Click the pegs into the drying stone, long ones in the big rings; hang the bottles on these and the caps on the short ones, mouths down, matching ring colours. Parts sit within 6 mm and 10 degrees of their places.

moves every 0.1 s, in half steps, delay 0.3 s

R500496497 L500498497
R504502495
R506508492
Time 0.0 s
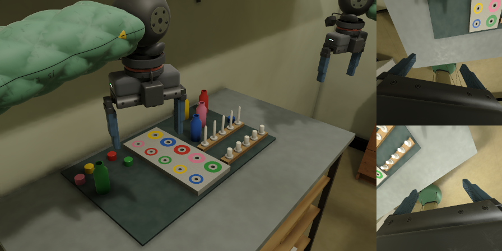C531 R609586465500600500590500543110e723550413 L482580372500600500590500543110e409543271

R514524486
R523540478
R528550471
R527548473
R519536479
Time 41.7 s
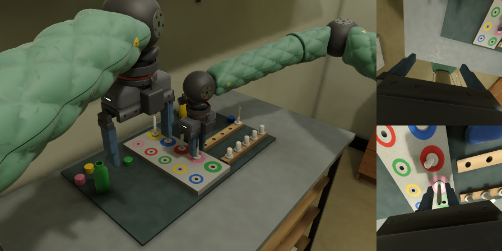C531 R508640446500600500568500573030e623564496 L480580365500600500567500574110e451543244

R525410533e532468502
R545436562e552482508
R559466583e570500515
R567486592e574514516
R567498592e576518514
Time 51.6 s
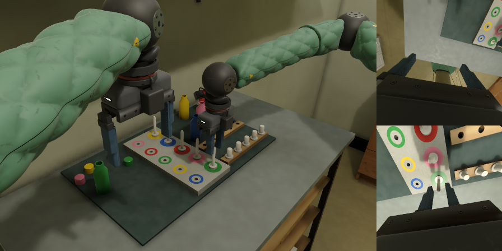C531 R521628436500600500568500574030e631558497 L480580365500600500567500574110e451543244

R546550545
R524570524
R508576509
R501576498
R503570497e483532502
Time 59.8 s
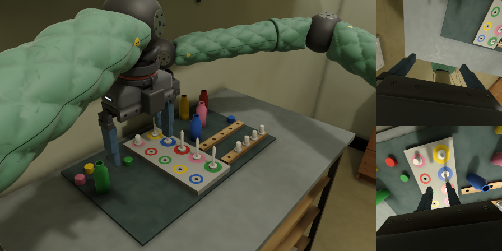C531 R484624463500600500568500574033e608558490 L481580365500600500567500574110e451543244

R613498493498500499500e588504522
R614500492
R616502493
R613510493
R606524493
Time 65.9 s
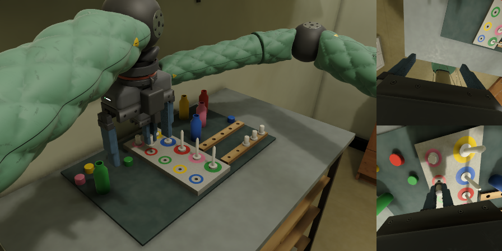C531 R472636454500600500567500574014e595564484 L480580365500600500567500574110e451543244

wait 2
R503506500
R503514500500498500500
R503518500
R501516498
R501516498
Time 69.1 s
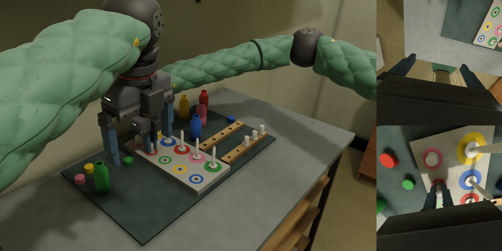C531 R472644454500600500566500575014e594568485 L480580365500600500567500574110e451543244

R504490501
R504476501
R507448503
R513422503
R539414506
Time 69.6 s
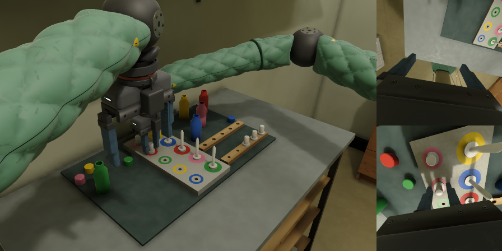C531 R472643454500600500566500575033e594568484 L480580365500600500567500574110e451543244

R569426509
R596450518
R613476522e591490537
R618492523e595496535
R619498521498502499500
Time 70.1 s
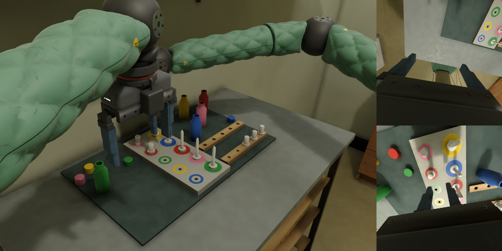C531 R482625455500600500566500575033e602560487 L480580365500600500567500574110e451543244

R622498521
R619498521
R616498521500500500500e602508520
R621500522e606508515
R622502521e607512511
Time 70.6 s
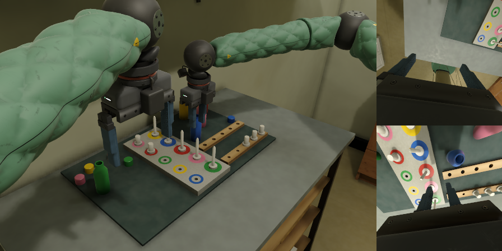C531 R511624461500600500567500574033e630558497 L480580365500600500567500574110e451543244

R619508521e605520507
R605528520e592528504
R581552514e572536503
R552572508e539536503
R526576503
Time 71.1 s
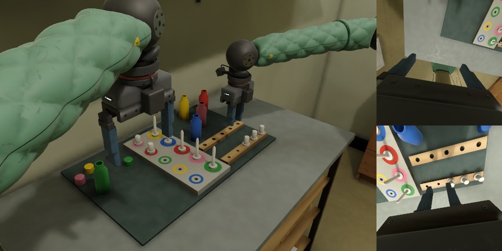C531 R541625466499600500567500574033e660560500 L481580365500600500567500574110e451543244

R510566500
R503546500
R501524498
R503512497
hold
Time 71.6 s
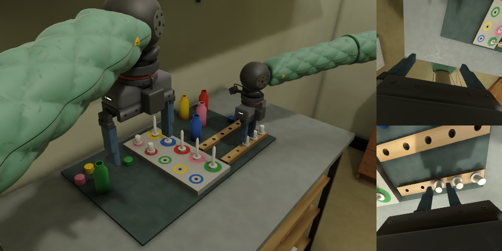C531 R550642468500600500567500574033e671568501 L480580365500600500567500574110e451543244

R501500498
hold
hold
hold
hold
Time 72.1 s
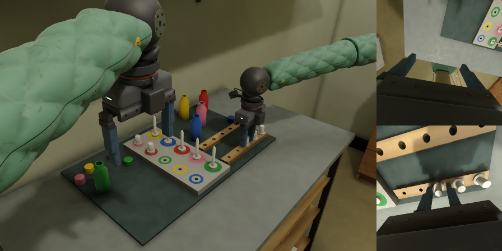C531 R550645467500600500567500574033e671570501 L481580365500600500567500574110e451543244

hold
R500496497
hold
hold
hold
R501498498500500500467
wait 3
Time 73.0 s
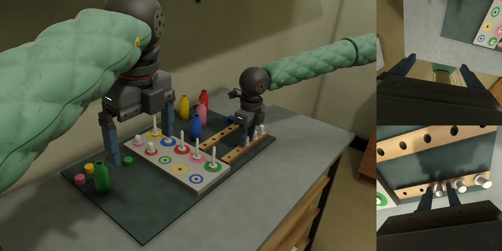C531 R550645467500600500567500574033e670570501 L481580365500600500567500574110e451543244

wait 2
R503494500
R503484500
R501466498
R501438498e494474498
R497416497
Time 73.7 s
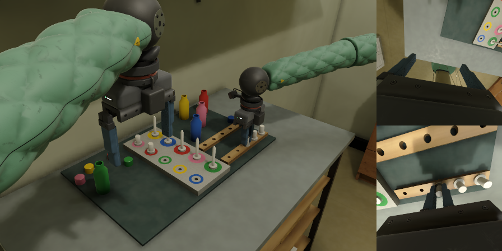C531 R550645467500600500567500574015e670570501 L481580365500600500567500574110e451543244

R483400492
R464402484
R434426473e419464499
R412458466e394470497
R399480460e375480492
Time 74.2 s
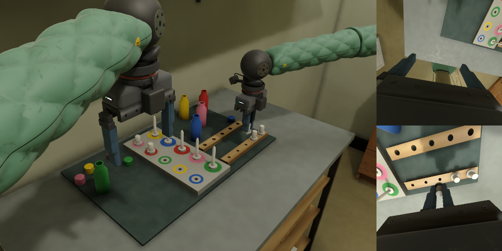C531 R549630467500600500567500574015e671564500 L481580365500600500567500574110e451543244

R394492459e375492490
R394496459e376496485
R394496459e375498480
R396496457e379500475
R399498460e383502470
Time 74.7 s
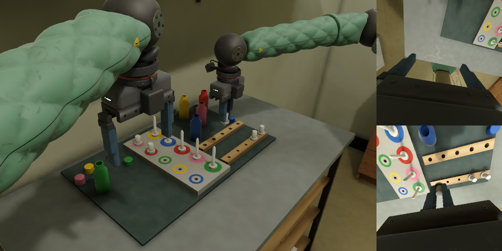C531 R527619459501600500567500574015e647556499 L480580365500600500567500574110e451543244

R399498460
R399506463
R414526467
R433548475
R463562486
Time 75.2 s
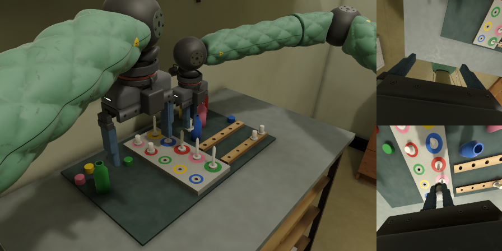C531 R499619449501600500567500574015e618555493 L480580365500600500567500574110e451543244

R487564494e471534492
R500552500e483530496
R503530500
R503514500500502500500
R503508500
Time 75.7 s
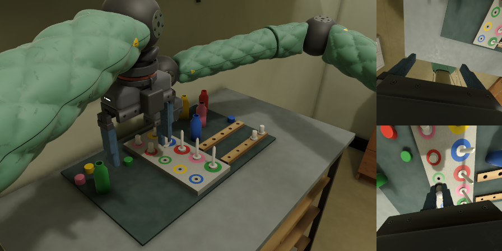C531 R484632443500600500567500574015e602561488 L480580365500600500567500574110e451543244

hold
hold
hold
R503496500
hold
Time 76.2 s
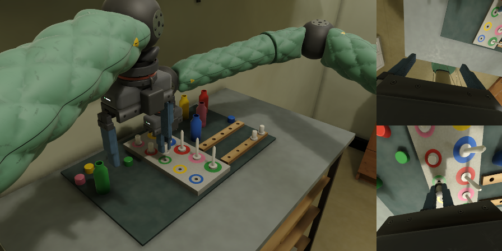C531 R484637443500600500568500574015e601563488 L480580365500600500567500574110e451543244

R503496500
R504496501
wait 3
R501506498
R501514498
R501518498
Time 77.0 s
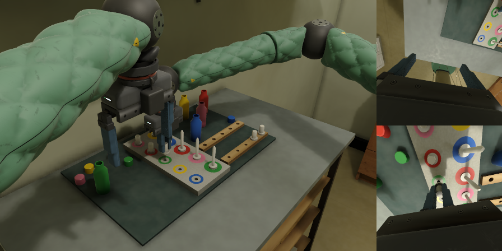C531 R484636444500600500568500574015e602563488 L480580365500600500567500574110e451543244

R503514500
R503514500
R503514500
R503516500
R503518500
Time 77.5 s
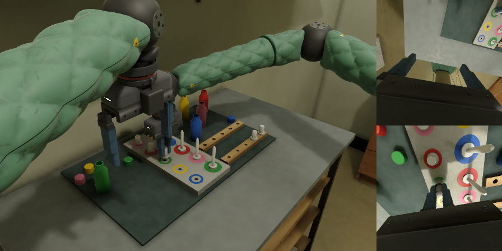C531 R484640443500600500568500574015e601565488 L480580365500600500567500574110e451543244

R504526501
R504528501
R504528501
R504520501
R504508501
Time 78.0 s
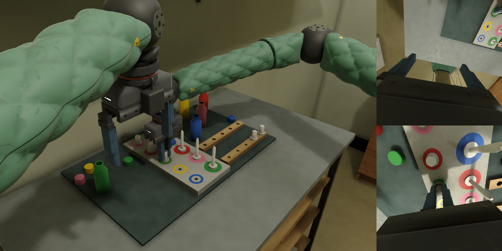C531 R483644443500600500568500574014e601567488 L481580365500600500567500574110e451543244

R504498501
R504496501
hold
hold
hold
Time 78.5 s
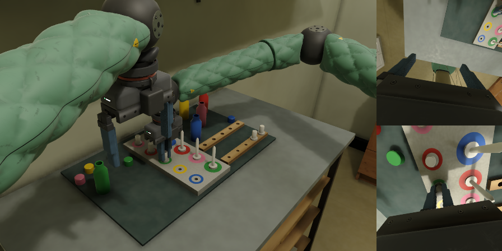C531 R483644443500600500567500574014e601568488 L480580365500600500567500574110e451543244

R504494501500500500519
hold
hold
hold
R501496498
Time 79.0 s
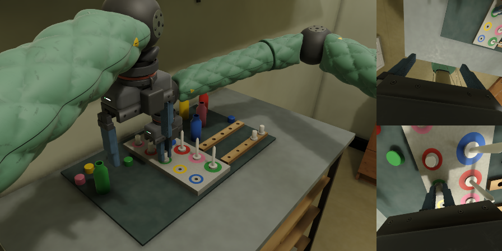C531 R484644443500600500568500574029e601568488 L480580365500600500567500574110e451543244

R501486498
R503470500
R509444502e498474496
R516424505
R539418516
R563428527
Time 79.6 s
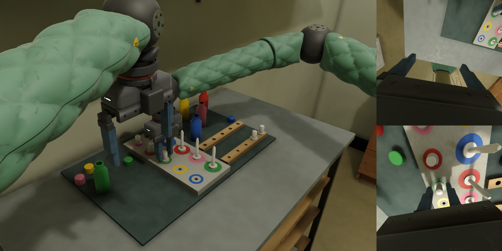C531 R483641443500600500568500574033e601566488 L480580365500600500567500574110e451543244

R586454540
R597478545
R603494547e592504530
R602496546
R603496544
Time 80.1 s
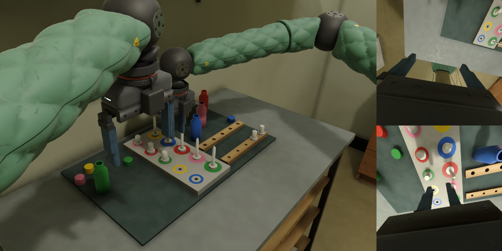C531 R495625448500600500567500574033e614558492 L481580365500600500567500574110e451543244

R603498544
R603498544e600514516
R603498547e599510510
R602498546e597512506
R602500546e600516503
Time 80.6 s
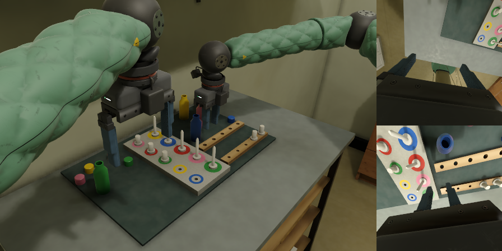C531 R521624460500600500567500574033e641559499 L480580365500600500567500574110e451543243

R601510543e600524500
R594524539e592526497
R575546532e567532497
R548562520e537532499
R524572509e509530502
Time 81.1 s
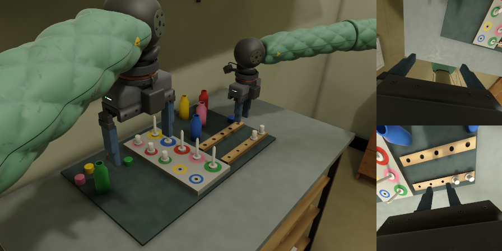C531 R547625471499600500567501574033e670562500 L481580365500600500567500574110e451543244

R510568503
R503550500
R501530498
R501514498
R500506497
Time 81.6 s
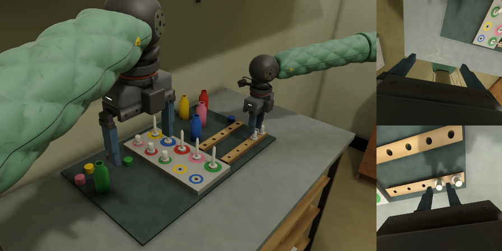C531 R558640476500600500567500574033e682569499 L481580365500600500567500574110e451543244

hold
hold
hold
hold
hold
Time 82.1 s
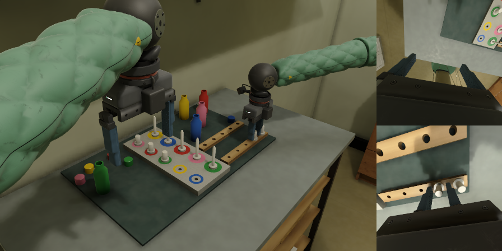C531 R558645476500600500568500574033e681571499 L481580365500600500567500574110e451543244

R500496497
hold
R500498497
hold
hold
R501496498500500500467
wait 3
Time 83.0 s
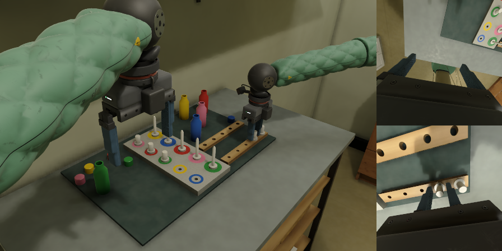C531 R558645476500600500567500574033e681571499 L481580365500600500567500574110e451543244

R501496498
R501486498
R501468498
R501440498
R498416496e491468498
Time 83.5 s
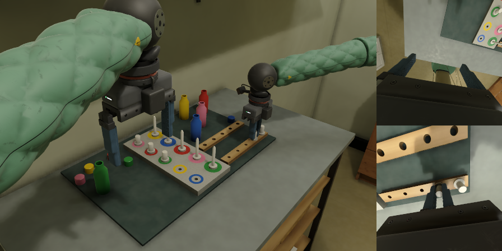C531 R558645476500600500568500574015e681571499 L481580365500600500567500574110e451543244

R483402483e472460500
R463408470e446462503
R435436453e415470507
R418468439e393478506
R407488431e375482502
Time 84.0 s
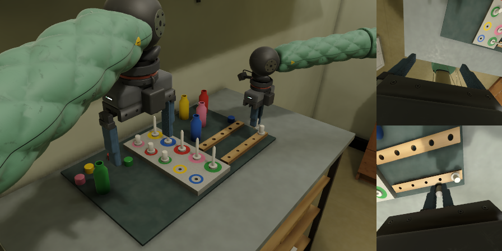C531 R557630475500600500568500574014e681565499 L481580365500600500567500574110e451543244

R405494429e372484497
R407498431e377490494
R409496432e376494488
R412498434e380498483
R410498433e379496478
